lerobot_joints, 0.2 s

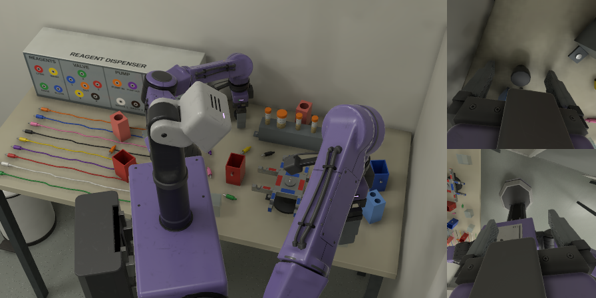R joints 164 31 66 87 31 -147 115, 333 -131 560, 0 0 -100, 0 -100 0, 94. L joints 121 101 42 68 -64 -86 -8, 310 724 19, 0 0 -100, -4 -100 0, 94. Torso joints 751. Base. Camera 47 -741 1414, 10 68 -72, 99 -16 -2
{"right_j1.pos": 164.4, "right_j2.pos": 30.6, "right_j3.pos": 66.4, "right_j4.pos": 87.1, "right_j5.pos": 31.1, "right_j6.pos": -147.4, "right_j7.pos": 115.2, "right_grip.pos": 100, "left_j1.pos": 121.4, "left_j2.pos": 100.8, "left_j3.pos": 42.0, "left_j4.pos": 67.7, "left_j5.pos": -64.0, "left_j6.pos": -85.6, "left_j7.pos": -8.2, "left_grip.pos": 100, "t1.pos": 750.9, "forward.pos": 0.0, "left.pos": 0.0, "turn_left.pos": 0.0}

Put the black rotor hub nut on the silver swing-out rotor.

{"right_j1.pos": 164.4, "right_j2.pos": 30.5, "right_j3.pos": 66.4, "right_j4.pos": 87.1, "right_j5.pos": 31.1, "right_j6.pos": -147.4, "right_j7.pos": 115.2, "right_grip.pos": 100, "left_j1.pos": 121.4, "left_j2.pos": 100.8, "left_j3.pos": 42.0, "left_j4.pos": 67.7, "left_j5.pos": -63.9, "left_j6.pos": -85.5, "left_j7.pos": -8.2, "left_grip.pos": 57, "t1.pos": 750.9, "forward.pos": -0.1, "left.pos": 0.0, "turn_left.pos": 0.0}
